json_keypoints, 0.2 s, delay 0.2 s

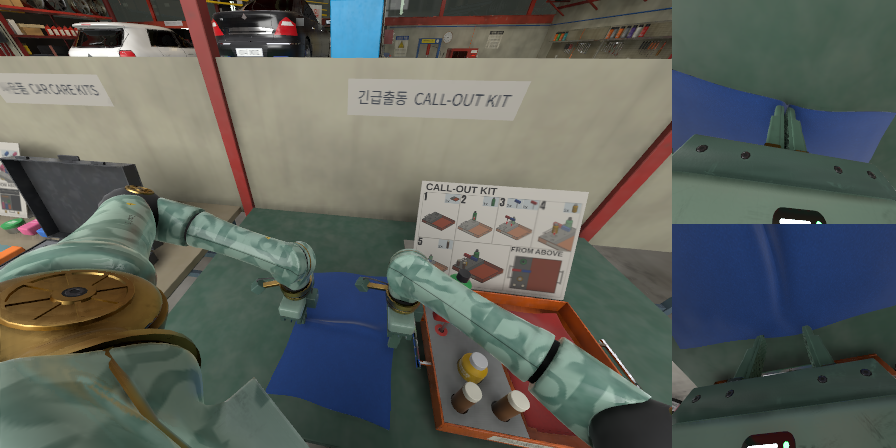R 432 123 32, 0 -1 -100, 87 50 -1, 50. L 322 321 16, 0 1 -100, 88 48 0, 3. Base. Head 40 38. Camera 143 56 560, 60 51 -62, 64 -77 0
{"right": {"points": [432.8, 123.9, 152.0, 401.8, 105.2, 32.3, 462.6, 140.4, 31.7]}, "left": {"points": [321.7, 319.8, 136.4, 331.4, 326.2, 16.4, 311.6, 315.4, 16.3]}, "base": [0.0, 0.0, 0.000], "head": [0.698, 0.663]}

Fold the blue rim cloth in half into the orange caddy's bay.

{"right": {"points": [427.1, 121.1, 152.4, 395.7, 102.1, 32.9, 456.5, 137.3, 32.0]}, "left": {"points": [315.9, 316.7, 136.5, 326.3, 323.4, 16.6, 305.1, 311.7, 16.5]}, "base": [6.2, 4.1, 0.000]}
